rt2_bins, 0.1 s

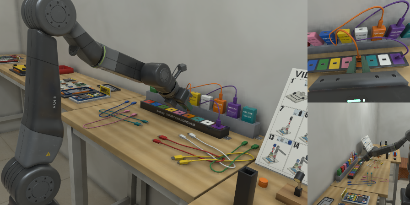R 636 -44 71, 77 0 -64, 0 -100 0, 15. Base. Camera -130 -672 385, 65 70 -29, 74 -67 4

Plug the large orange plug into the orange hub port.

0 128 128 127 128 128 128 237 128 128 128
